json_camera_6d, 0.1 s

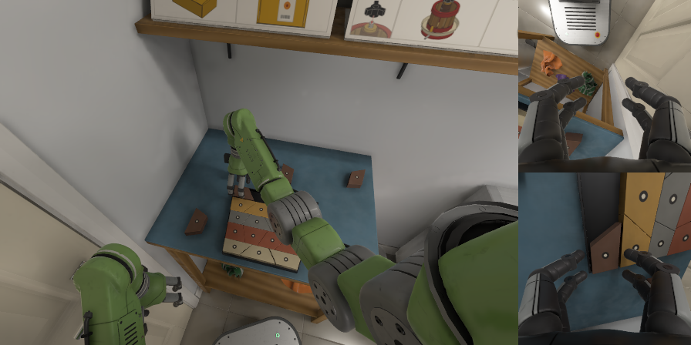R -67 50 820, -5 75 66, -23 64 -73, 56, tips 18 -36 146, 18 36 146, -18 36 146, -18 -37 147. L -251 325 584, 0 62 78, -96 22 -17, 58, tips 19 37 146, 18 -37 147, -18 -36 146, -18 37 147. Base. Camera 730, 0 -62 -79
{"right": {"position": [-0.067, 0.050, 0.820], "rotation": [0.972, 0.187, -0.142, -0.230, 0.640, -0.733], "gripper": 0.056, "thumb": [0.018, -0.036, 0.146], "index": [0.018, 0.036, 0.146], "middle": [-0.018, 0.036, 0.146], "ring": [-0.018, -0.037, 0.147]}, "left": {"position": [-0.251, 0.325, 0.584], "rotation": [0.275, 0.754, -0.597, -0.962, 0.218, -0.167], "gripper": 0.058, "thumb": [0.019, 0.037, 0.146], "index": [0.018, -0.037, 0.147], "middle": [-0.018, -0.036, 0.146], "ring": [-0.018, 0.037, 0.147]}, "base": [0.000, 0.000, 0.000]}

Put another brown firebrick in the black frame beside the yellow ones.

{"right": {"position": [-0.060, 0.037, 0.809], "rotation": [0.953, 0.238, -0.186, -0.301, 0.708, -0.639], "gripper": 0.057, "thumb": [0.019, -0.036, 0.146], "index": [0.018, 0.037, 0.146], "middle": [-0.018, 0.037, 0.146], "ring": [-0.018, -0.036, 0.146]}, "left": {"position": [-0.251, 0.325, 0.584], "rotation": [0.275, 0.754, -0.597, -0.962, 0.218, -0.167], "gripper": 0.058, "thumb": [0.019, 0.037, 0.146], "index": [0.018, -0.036, 0.147], "middle": [-0.018, -0.037, 0.146], "ring": [-0.018, 0.037, 0.147]}, "base": [0.000, 0.000, 0.000]}
